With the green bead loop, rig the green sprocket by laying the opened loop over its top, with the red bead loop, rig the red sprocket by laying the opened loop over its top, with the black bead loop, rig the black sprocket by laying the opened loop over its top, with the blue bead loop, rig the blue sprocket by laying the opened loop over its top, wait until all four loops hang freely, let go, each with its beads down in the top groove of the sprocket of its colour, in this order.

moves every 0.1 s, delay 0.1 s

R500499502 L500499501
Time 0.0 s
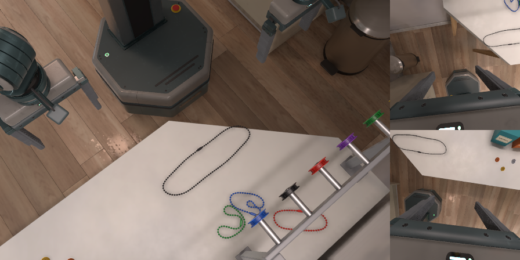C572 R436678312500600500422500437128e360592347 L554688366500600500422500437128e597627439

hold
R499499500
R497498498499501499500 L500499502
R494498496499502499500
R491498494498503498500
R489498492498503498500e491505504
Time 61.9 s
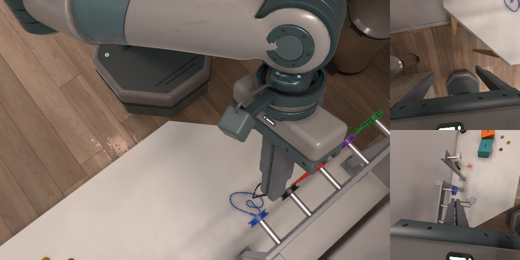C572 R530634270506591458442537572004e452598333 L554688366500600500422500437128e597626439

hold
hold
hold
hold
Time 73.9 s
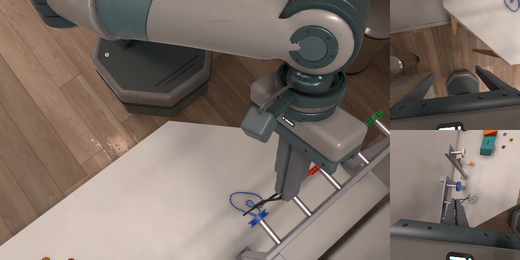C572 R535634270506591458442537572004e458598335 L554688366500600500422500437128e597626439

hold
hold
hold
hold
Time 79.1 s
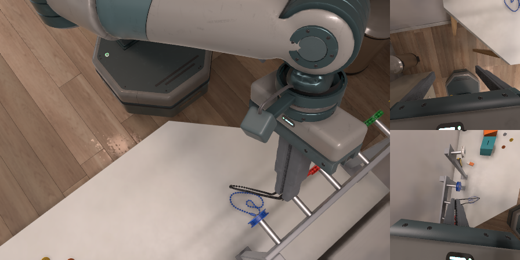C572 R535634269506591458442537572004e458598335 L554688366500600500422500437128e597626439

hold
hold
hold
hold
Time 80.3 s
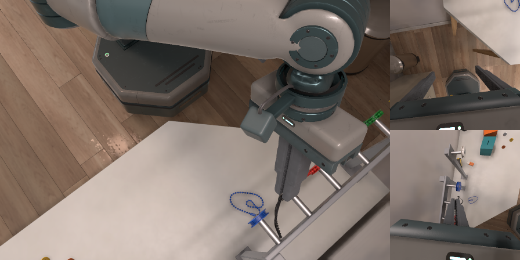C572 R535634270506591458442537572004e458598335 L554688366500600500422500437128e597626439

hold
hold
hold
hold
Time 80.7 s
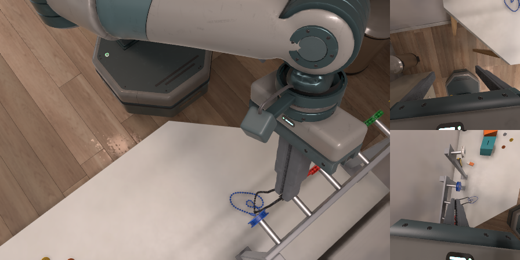C572 R535634270506591458442537572004e458598335 L554688366500600500422500437128e597626439

hold
hold
hold
hold
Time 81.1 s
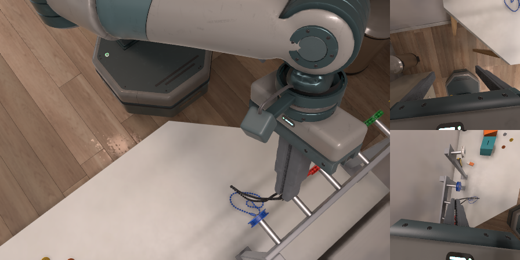C572 R535634270506591458442537572004e458598335 L554688366500600500422500437128e597626439

hold
hold
hold
hold
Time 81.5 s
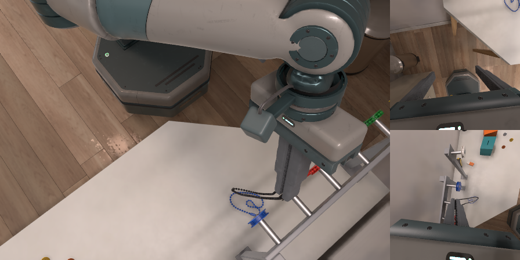C572 R535634269506591458442537572004e458598335 L554688366500600500422500437128e597626439

hold
hold
hold
hold
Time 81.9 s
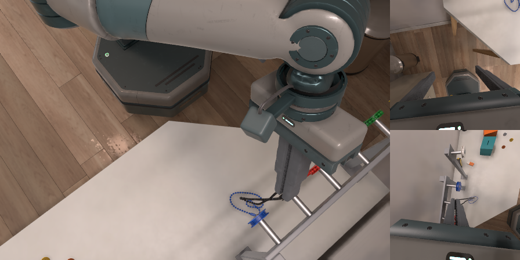C572 R535634270506591458442537572004e458598335 L554688366500600500422500437128e597626439

hold
hold
hold
hold
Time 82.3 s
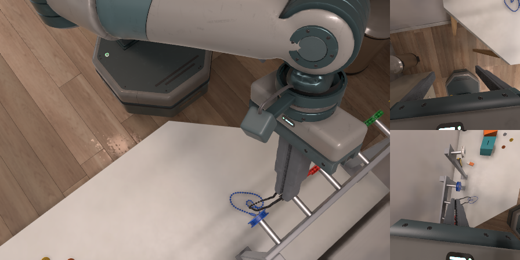C572 R535634270506591458442537572004e458598335 L554688366500600500422500437128e597626439

hold
hold
hold
hold
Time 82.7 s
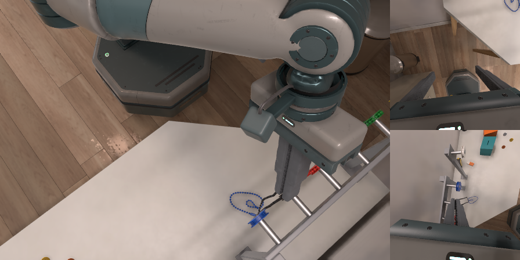C572 R535634270506591458442537572004e458598335 L554688366500600500422500437128e597626439

hold
hold
hold
hold
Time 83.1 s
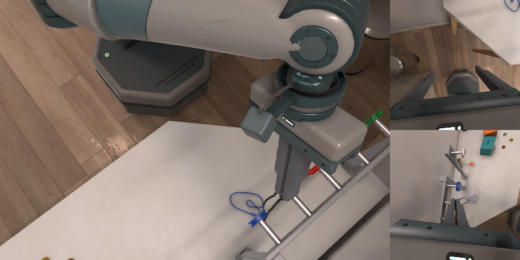C572 R535634270506591458442537572004e458598335 L554688366500600500422500437128e597626439

hold
hold
hold
hold
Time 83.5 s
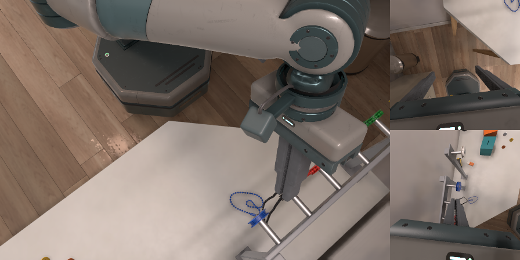C572 R535634270506591458442537572004e458598335 L554688366500600500422500437128e597626439

hold
hold
hold
hold
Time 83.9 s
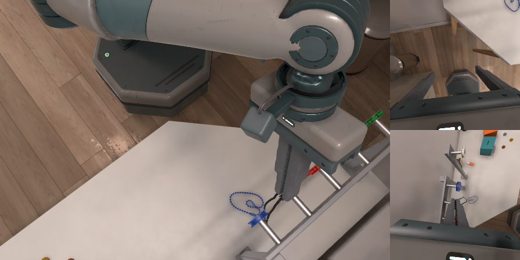C572 R535634270506591458442537572004e458598335 L554688366500600500422500437128e597626439

hold
hold
hold
hold
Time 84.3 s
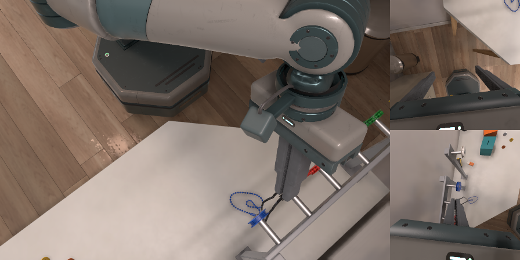C572 R535634270506591458442537572004e458598335 L554688366500600500422500437128e597626439

hold
hold
hold
hold
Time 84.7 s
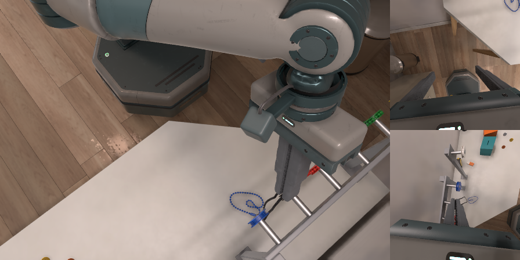C572 R535634270506591458442537572004e458598335 L554688366500600500422500437128e597626439

hold
hold
hold
hold
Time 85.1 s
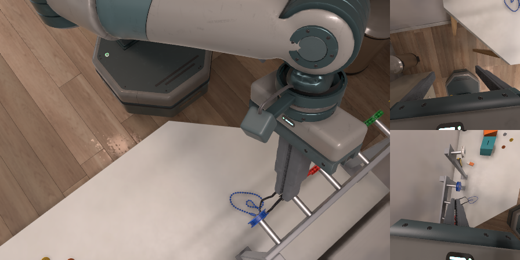C572 R535634270506591458442537572004e458598335 L554688366500600500422500437128e597626439

hold
hold
hold
hold
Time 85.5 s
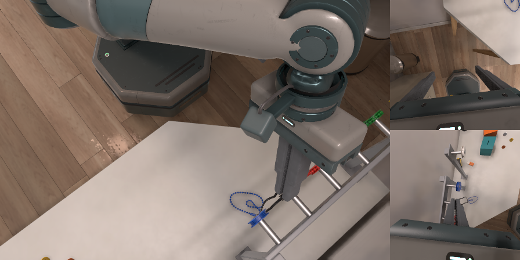C572 R535634270506591458442537572004e458598335 L554688366500600500422500437128e597626439

hold
hold
hold
hold
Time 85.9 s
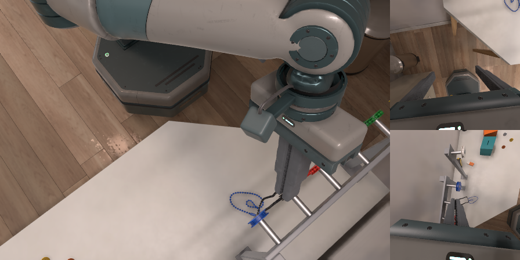C572 R535634270506591458442537572004e458598335 L554688366500600500422500437128e597626439

hold
hold
hold
hold
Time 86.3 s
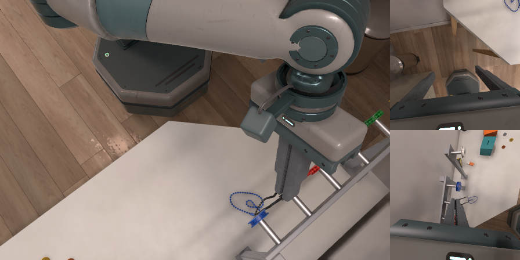C572 R535634270506591458442537572004e458598335 L554688366500600500422500437128e597626439

hold
hold
hold
hold
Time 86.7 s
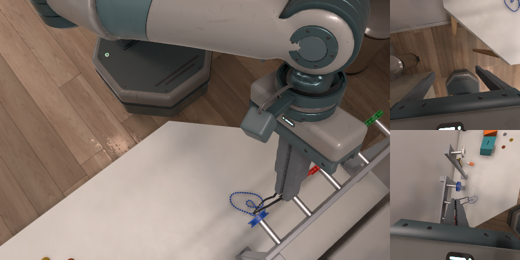C572 R535634270506591458442537572004e458598335 L554688366500600500422500437128e597626439

hold
hold
hold
hold
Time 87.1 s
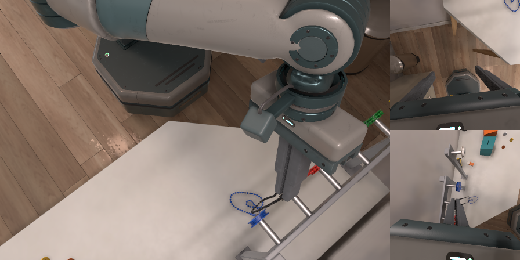C572 R535634270506591458442537572004e458598335 L554688366500600500422500437128e597626439

hold
hold
hold
hold
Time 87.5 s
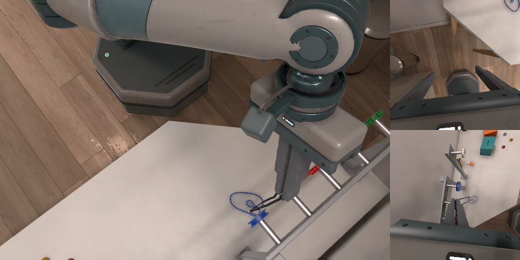C572 R535634270506591458442537572004e458598335 L554688366500600500422500437128e597626439

hold
hold
hold
hold
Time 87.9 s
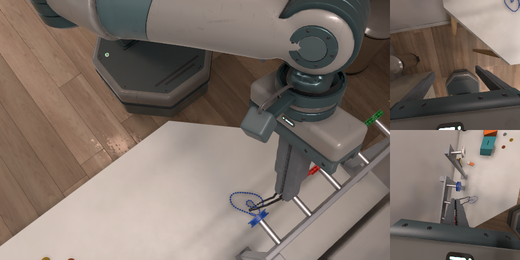C572 R535634270506591458442537572004e458598335 L554688366500600500422500437128e597626439

hold
hold
hold
hold
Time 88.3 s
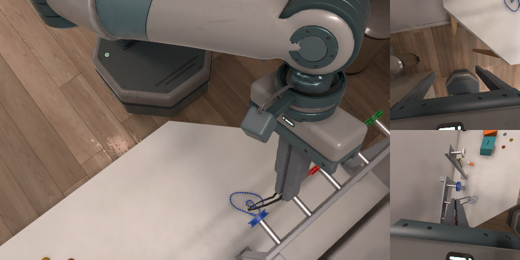C572 R535634270506591458442537572004e458598335 L554688366500600500422500437128e597626439

hold
hold
hold
hold
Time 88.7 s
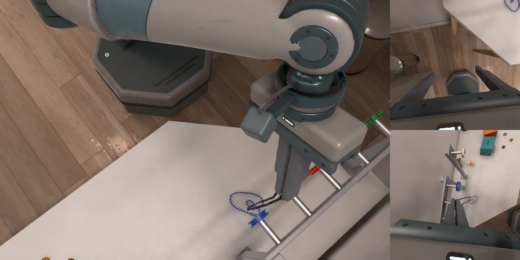C572 R535634270506591458442537572004e458598335 L554688366500600500422500437128e597626439

hold
hold
hold
hold
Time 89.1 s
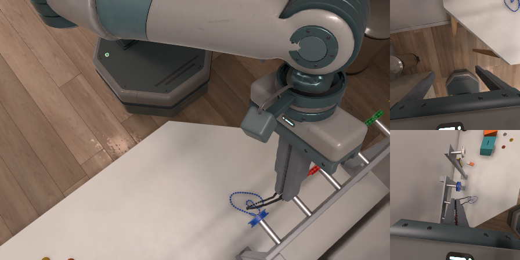C572 R535634270506591458442537572004e458598335 L554688366500600500422500437128e597626439

hold
hold
hold
hold
